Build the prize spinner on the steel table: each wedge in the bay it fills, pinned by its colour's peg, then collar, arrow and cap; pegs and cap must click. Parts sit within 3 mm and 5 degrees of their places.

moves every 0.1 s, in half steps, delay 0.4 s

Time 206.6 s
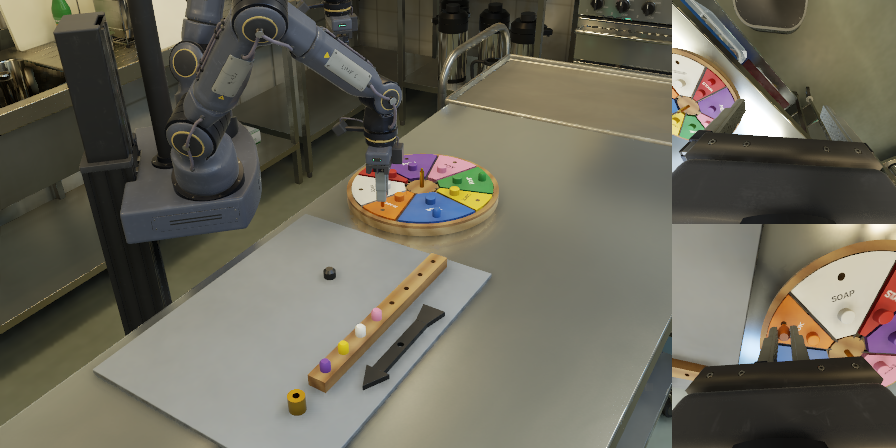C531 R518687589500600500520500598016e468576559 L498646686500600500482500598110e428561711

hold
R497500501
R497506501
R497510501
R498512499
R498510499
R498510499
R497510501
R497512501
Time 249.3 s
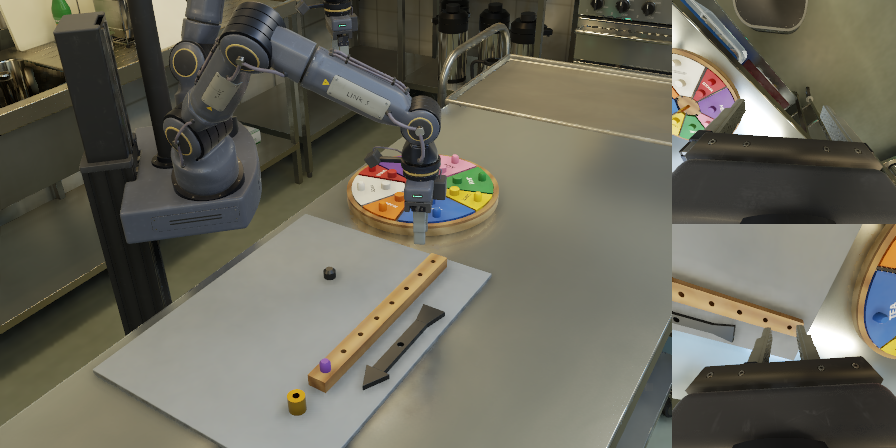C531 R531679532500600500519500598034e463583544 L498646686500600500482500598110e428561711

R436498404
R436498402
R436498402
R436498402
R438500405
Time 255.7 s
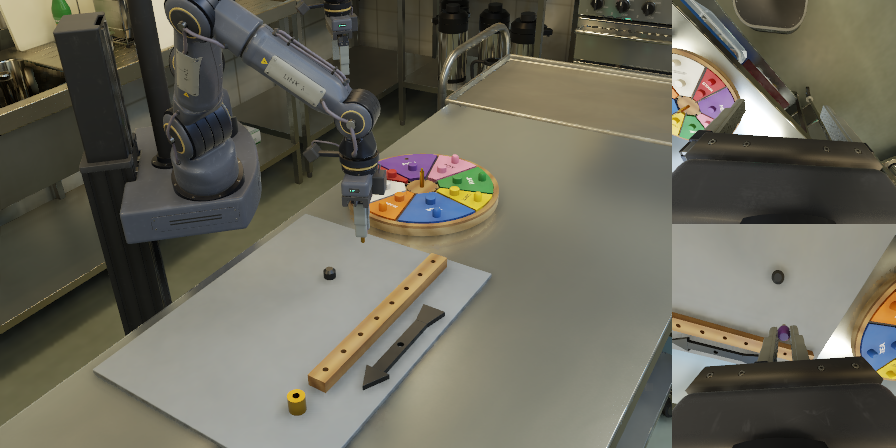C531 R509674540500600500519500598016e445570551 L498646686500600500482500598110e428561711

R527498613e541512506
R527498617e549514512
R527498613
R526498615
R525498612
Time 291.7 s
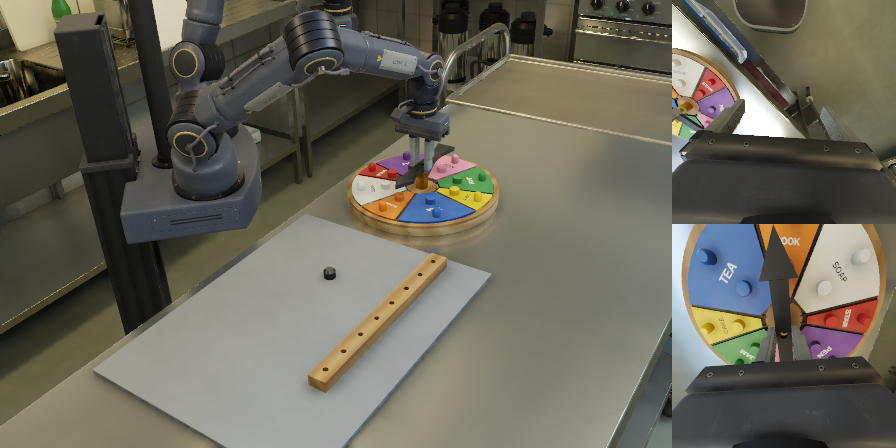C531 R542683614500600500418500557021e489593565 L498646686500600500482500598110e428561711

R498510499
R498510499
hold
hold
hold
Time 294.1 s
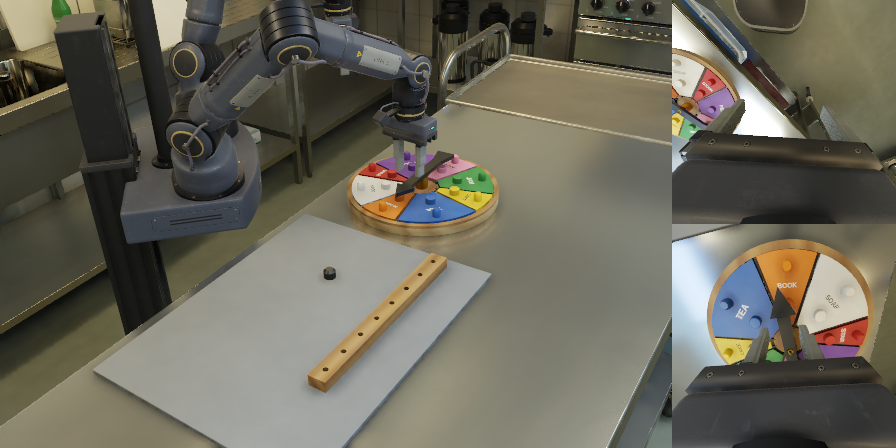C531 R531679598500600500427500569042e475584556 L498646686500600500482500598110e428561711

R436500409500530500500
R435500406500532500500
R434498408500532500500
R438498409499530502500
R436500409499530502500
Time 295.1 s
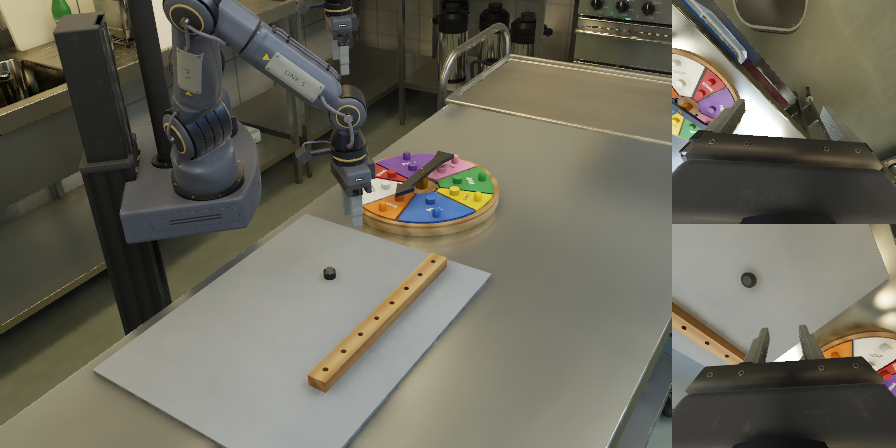C531 R500679550500600501473499596042e441568553 L498646686500600500482500598110e428561711

R483538478
R490530492
R496518498
R497508501
hold
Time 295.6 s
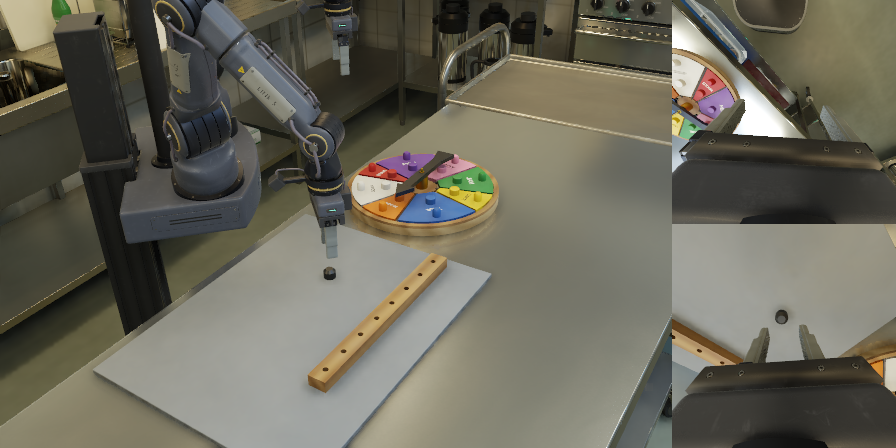C531 R491686537499600500480499598042e440569550 L498646686500600500482500598110e428561711

hold
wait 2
R497510501
R497522501
R497530501501500498500
R499530502e511518479
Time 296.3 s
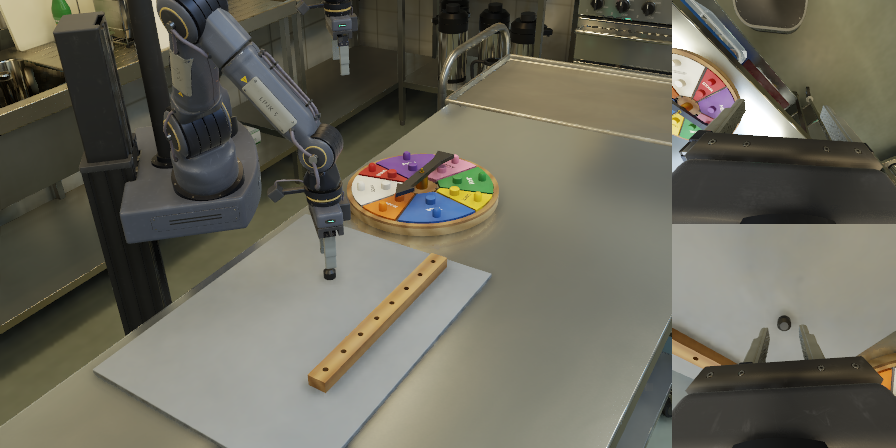C531 R490689536499600500480500598042e442570549 L498646686500600500482500598110e428561711

R497528501e511518479
R497526501e513518484
R497516501e510510491
R499506502e503504497
hold
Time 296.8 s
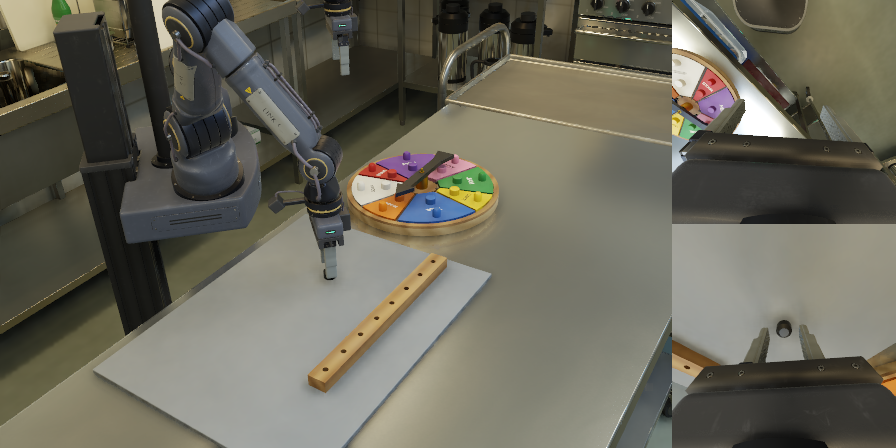C531 R490696537500600501480499598042e445574544 L498646686500600500482500598110e428561711

R497498501498500499460
R497498501498500499460
R499498502500500500460
hold
hold
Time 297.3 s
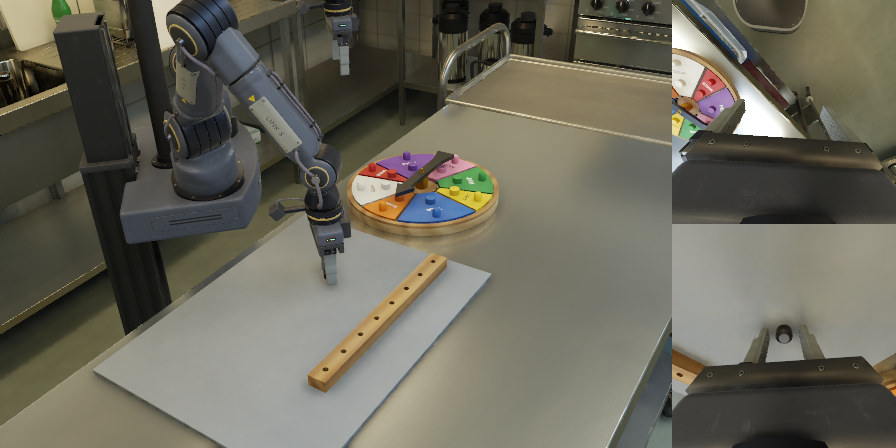C531 R490699537500600500480500598042e446575543 L498646686500600500482500598110e428561711

R497498501500500500467
hold
hold
hold
hold
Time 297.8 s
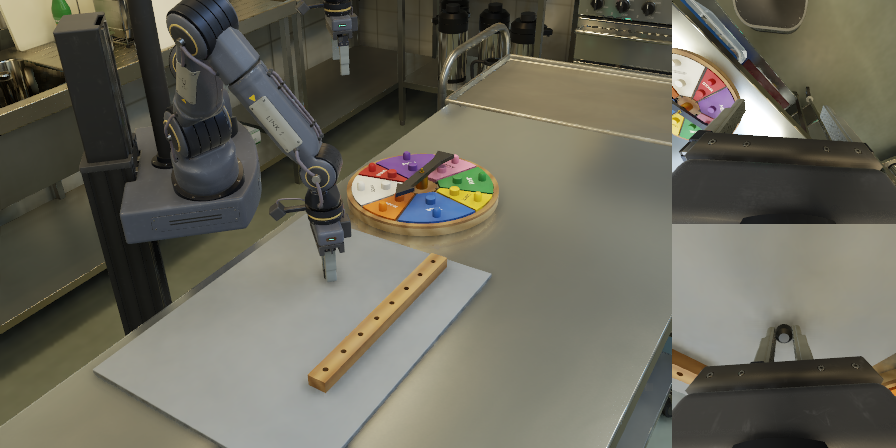C531 R490699537500600500480500598022e446575543 L498646686500600500482500598110e428561711

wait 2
R497480501
R499458502
R501432507
R508418516
R523424538
R538438561
R550462579
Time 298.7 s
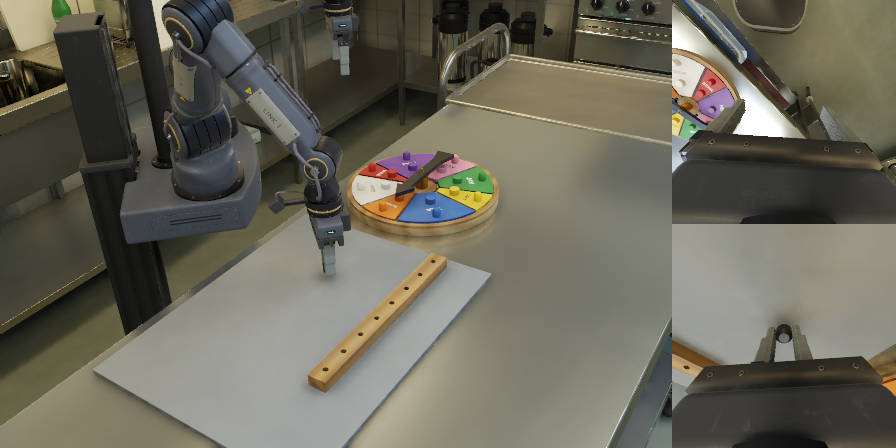C531 R490691537500600500480500598022e442571547 L498646686500600500482500598110e428561711

R557480588
R560494592
R560498592
R557498593
R559498593e564528492
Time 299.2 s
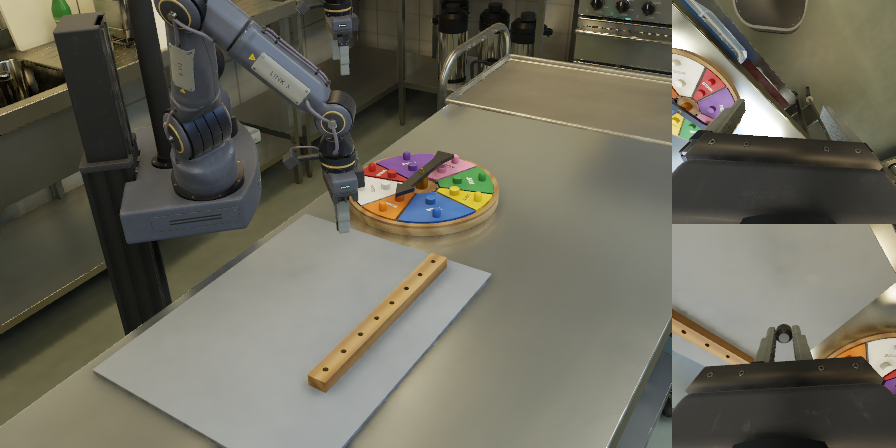C531 R501678552500600500480500598022e442568553 L498646686500600500482500598110e428561711

R560498592
R560500592
R560498592
R558498591
R560498592
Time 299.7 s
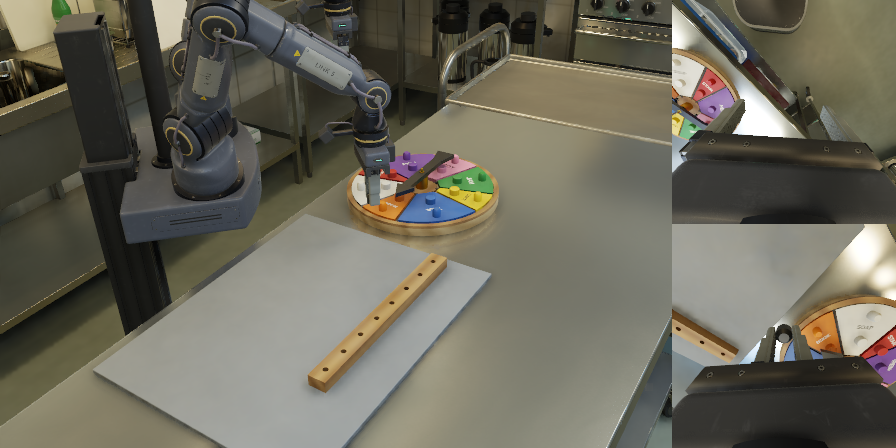C531 R516678576500600500480500598022e457574551 L498646686500600500482500598110e428561711

R558500591
R554502585
R552504580
R541506564e550534536
R528508546e537528526
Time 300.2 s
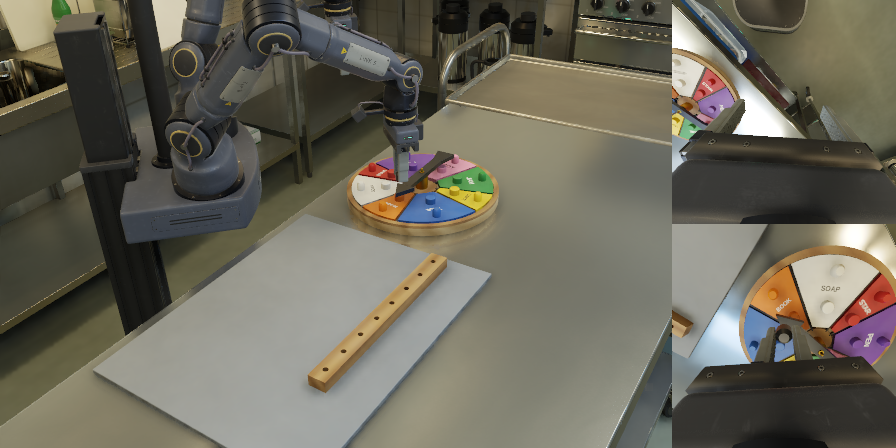C531 R532678599500600500480500598022e475582559 L498646686500600500482500598110e428561711

R516508528e524520516
R507508514
R502504505
hold
hold
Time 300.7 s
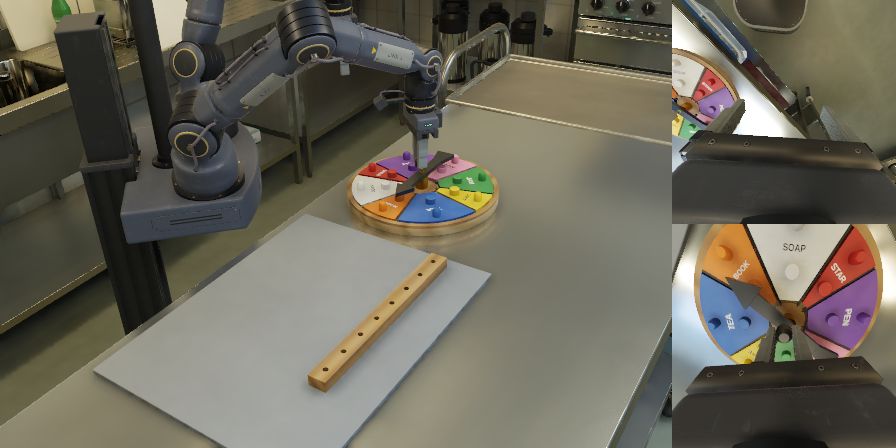C531 R541680614500600500480500598022e487589567 L498646686500600500482500598110e428561711

hold
R496502500
R496506500
R496510500
R498510499
R498510499
R498510499
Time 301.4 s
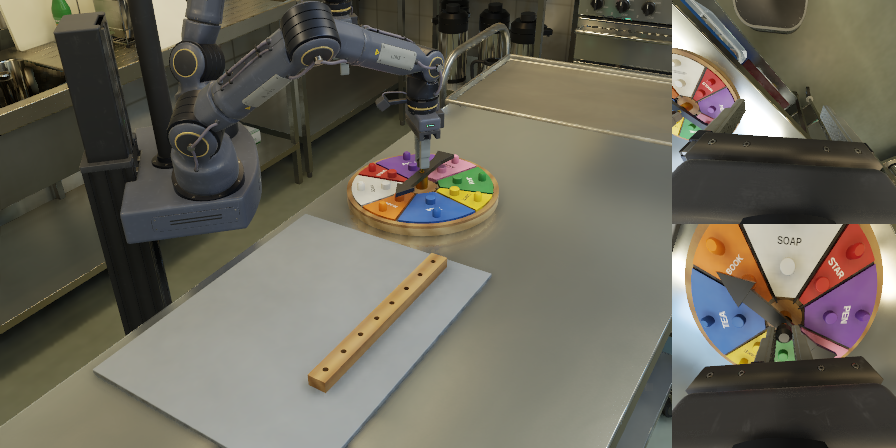C531 R542681614500600500480500598022e488590568 L498646686500600500482500598110e428561711

R497512501
R497512501
R497512501
R497516501
R496516500
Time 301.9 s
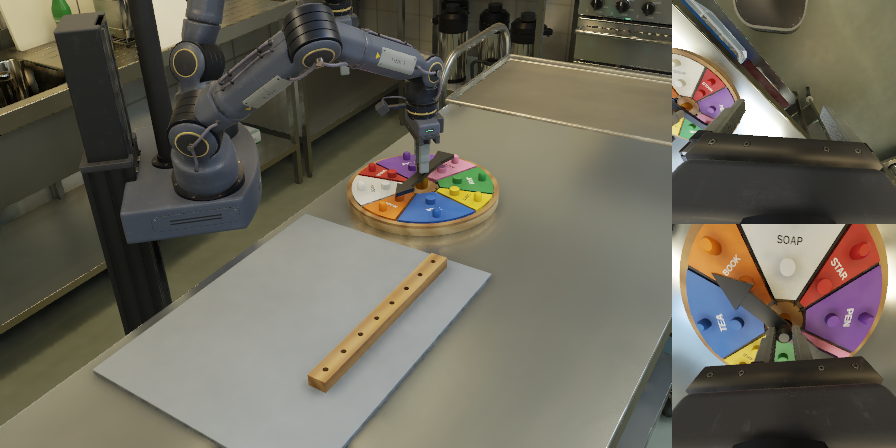C531 R542684614500600500480500598022e488591568 L498646686500600500482500598110e428561711

hold
hold
R496508498
R496500498499500502515
hold
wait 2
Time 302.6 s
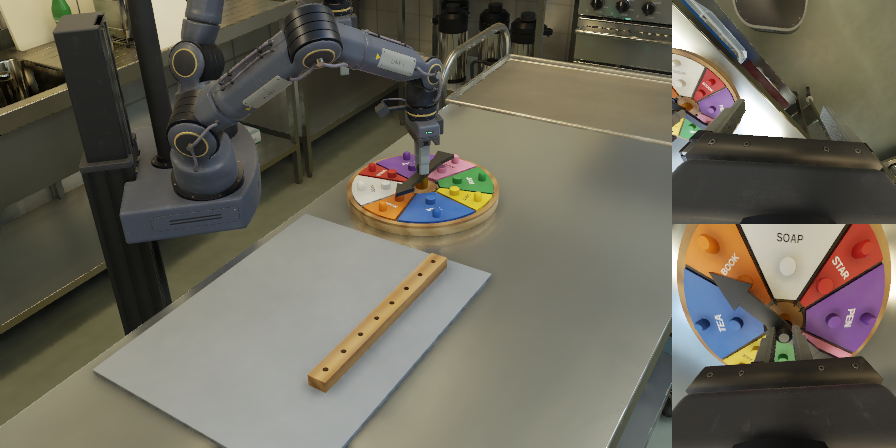C531 R542684614501600500480500598022e489591568 L498646686500600500482500598110e428561711

R497498501
hold
hold
hold
R498480499
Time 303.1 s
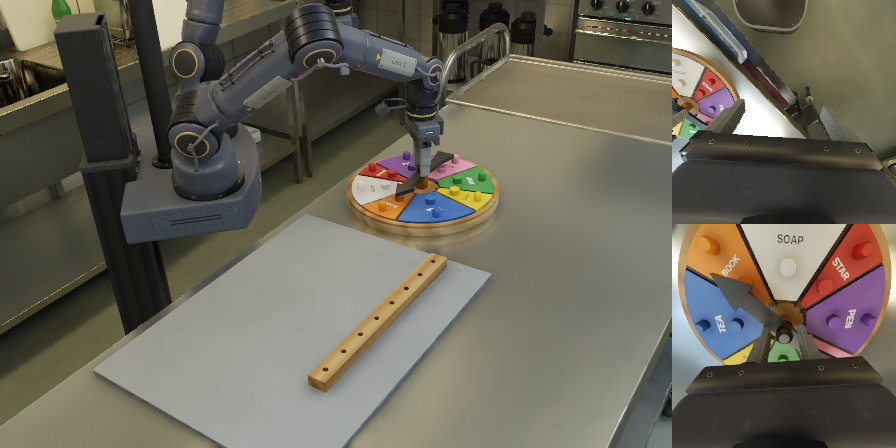C531 R542685614500600500480500598037e489591568 L498646686500600500482500598110e428561711

R498460499
R489432500
R477416499
R453414494
R434424488e436452476
R415436485
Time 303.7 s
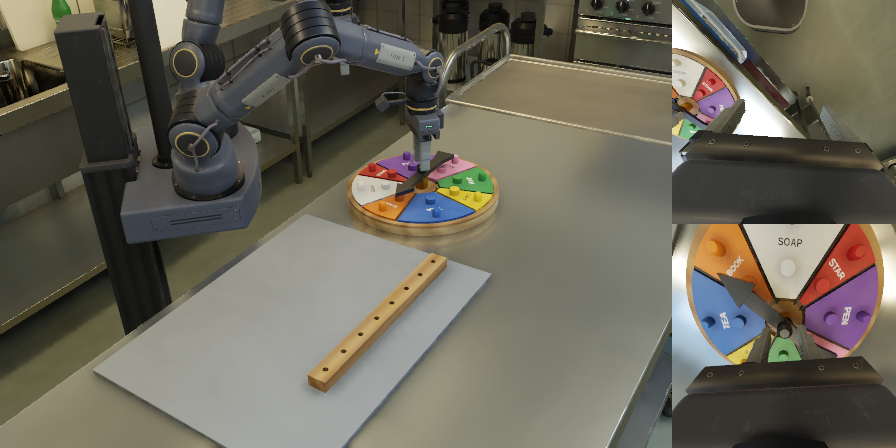C531 R541677614500600500480500598037e486588568 L498646686500600500482500598110e428561711

R410446482
R417458485
R435470490
R457482493
R476490496
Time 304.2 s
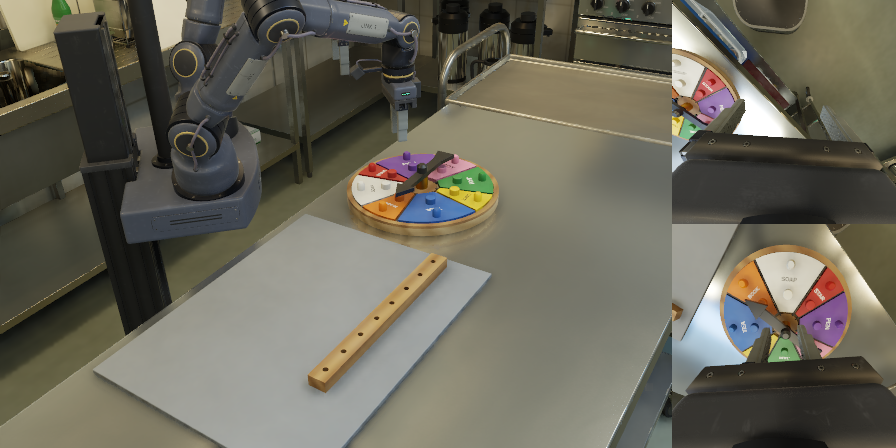C531 R524659611501600500480500598037e468574563 L498646686500600500482500598110e428561711

hold
R496498500
hold
hold
hold
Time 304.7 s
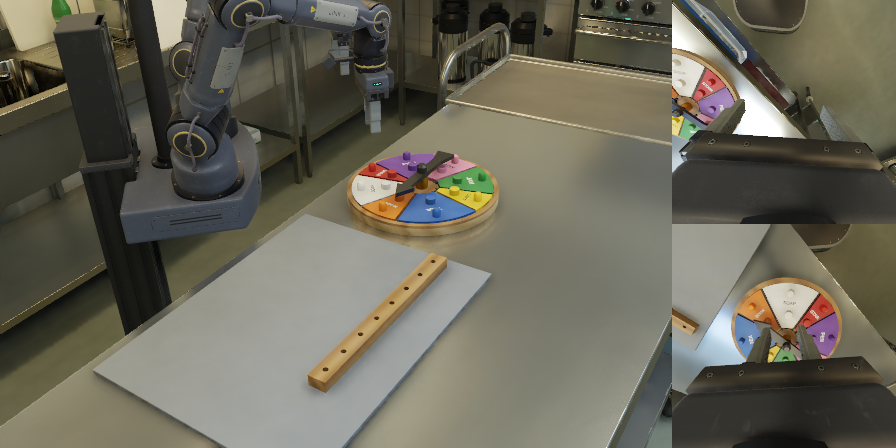C531 R515655610500600500480500598037e458569562 L498646686500600500482500598110e428561711

hold
hold
hold
hold
hold
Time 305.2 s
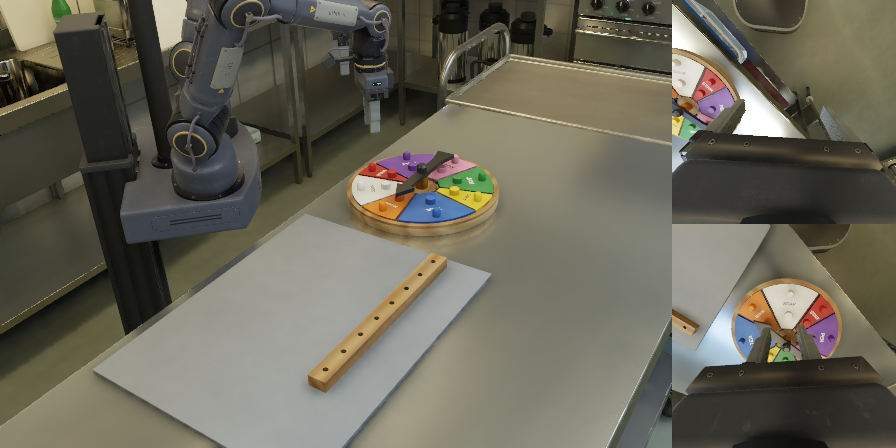C531 R515655610500600500480500598037e458569562 L498646686500600500482500598110e428561711

hold
hold
hold
hold
hold
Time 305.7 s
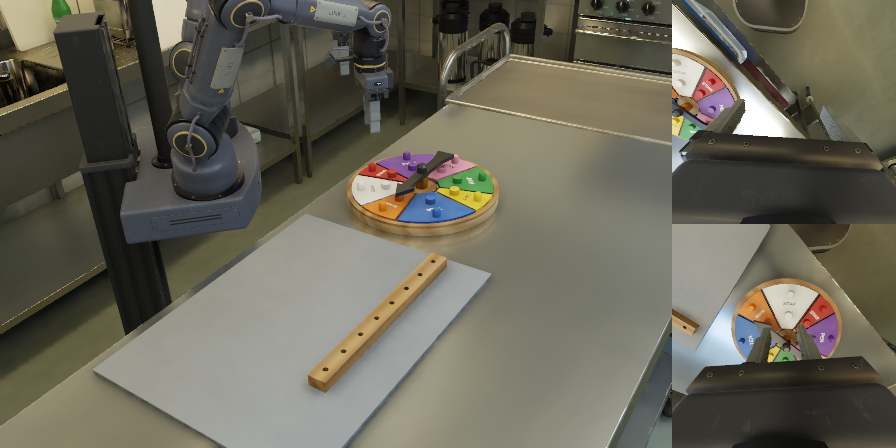C531 R515655610500600500480500598037e458569562 L498646686500600500482500598110e428561711

done
